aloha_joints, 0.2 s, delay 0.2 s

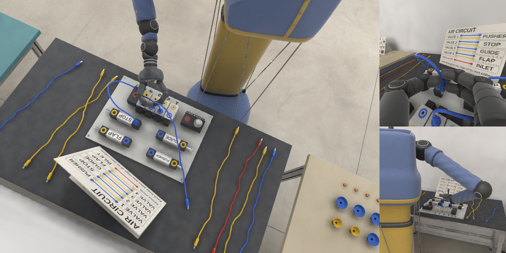R joints -62 46 9 128 17 1 137, 430 -457 179, 95 17 -26, 12 -98 -17, 1, tips 0 -13 157, 15 5 162, -15 15 161. Torso joints 922. Base. Camera 882 -366 1251, -33 7 -94, -8 99 10
[-1.077, 0.800, 0.152, 2.242, 0.294, 0.024, 2.384, 0.00, 0.000, -0.013, 0.157, 0.015, 0.005, 0.162, -0.015, 0.015, 0.161, 0.922, 0.000, 0.000, 0.000]

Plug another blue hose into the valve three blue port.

[-1.067, 0.751, 0.100, 2.089, 0.321, 0.259, 2.357, 0.00, 0.000, 0.001, 0.149, 0.015, -0.009, 0.152, -0.015, 0.000, 0.153, 0.921, 0.000, 0.000, 0.000]
